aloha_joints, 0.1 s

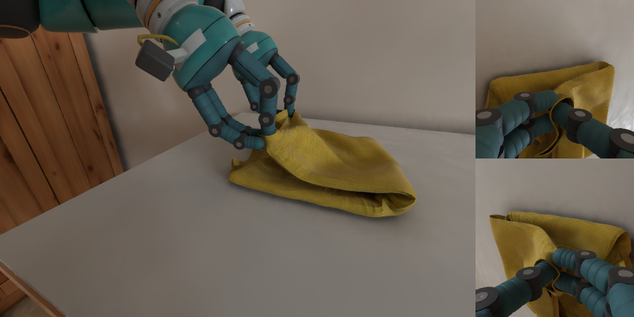R joints 141 -5 -106 64 114 -101 -5, 402 104 873, 16 -61 -78, 1 79 -61, 0, tips 0 -8 144, 12 7 146, -12 6 146. L joints 84 61 -50 91 -71 72 -50, 546 104 872, -6 -61 -79, -1 -79 62, 0, tips 0 6 144, 12 -6 145, -12 -6 145. Torso joints 392. Base. Head 24 26. Camera 181 38 948, 82 37 -44, 41 -91 0
[1.472, 1.069, -0.870, 1.581, -1.235, 1.257, -0.868, 0.00, 0.000, 0.006, 0.144, 0.012, -0.006, 0.145, -0.012, -0.006, 0.145, 2.460, -0.088, -1.852, 1.115, 1.981, -1.759, -0.082, 0.00, 0.000, -0.008, 0.144, 0.012, 0.007, 0.146, -0.012, 0.006, 0.146, 0.392, 0.000, 0.000, 0.000, 0.419, 0.451]

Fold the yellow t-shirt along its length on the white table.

[1.469, 1.068, -0.871, 1.578, -1.236, 1.257, -0.872, 0.00, 0.000, -0.004, 0.139, 0.012, 0.003, 0.141, -0.012, 0.003, 0.141, 2.459, -0.087, -1.852, 1.116, 1.979, -1.757, -0.081, 0.00, 0.000, -0.003, 0.142, 0.012, 0.004, 0.145, -0.012, 0.003, 0.144, 0.392, 0.000, 0.000, 0.000, 0.419, 0.451]
